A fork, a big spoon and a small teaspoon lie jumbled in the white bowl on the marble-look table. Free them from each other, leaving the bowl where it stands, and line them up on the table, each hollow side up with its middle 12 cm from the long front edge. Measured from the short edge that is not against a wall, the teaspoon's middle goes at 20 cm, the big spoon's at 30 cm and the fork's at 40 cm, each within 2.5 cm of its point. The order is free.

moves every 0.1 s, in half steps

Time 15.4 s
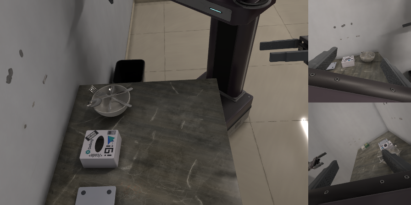C548 R460624515513507401408539490110e470558579 L570622405401507509511538592110e616577444

L500498503
R500504503 L500504503
R500516503e500518500 L500516500e500518500
R500534503e500534500 L500532500e500536500
R500546500e497548500 L498546501e500546500
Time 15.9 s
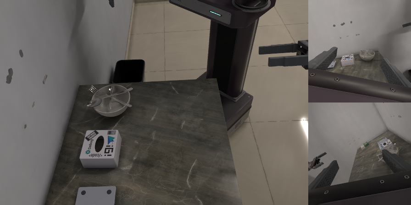C548 R461629515513507401408539491110e469562579 L570627405401507509511538592110e616581444

R500552500e493550501 L498550501e500548497
R498546501e497546500 L500544500e502544499
R500542503e500542500 L501542502e500544500
R500540503e500542500 L500540503e500542500
R501540502e502540499 L500538503e500540500
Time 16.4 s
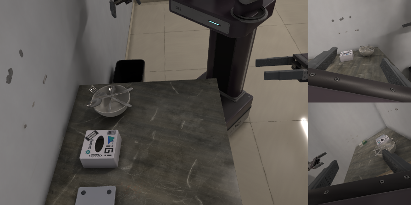C548 R460640515513507401408538490110e468574579 L570639405401507509511538592110e616593443

R500532500e506534498 L500532500e500536503
R500518500e509522498 L500518500e498524504
hold
L500498503
R500500503
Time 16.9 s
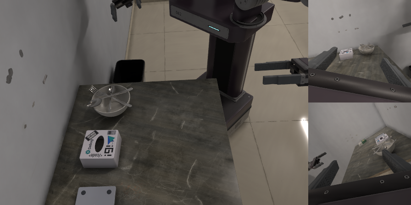C548 R461644515513507401408538491110e470579579 L570643405401507509511538592110e616598444

hold
L498500501500500500460
L488500505500500500460
L469500510500500500460
L443502516502496496460
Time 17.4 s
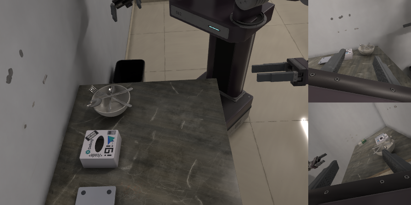C548 R461645515513507401408538491110e470579579 L565643406401507508510538592056e614597444

L423504522505494493460
L409506525508490491485
L404506525513486487500
L398508524516482484500
L395508524514482483500
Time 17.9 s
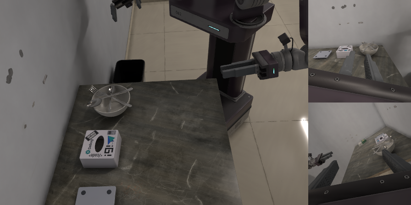C548 R460645515513507401408539491110e470579579 L540645412401517497502528596025e601583448

L394510525516482482500
L395510527516480482500
L395510527516480482500
L395512527516480482500
L397512525516480482500
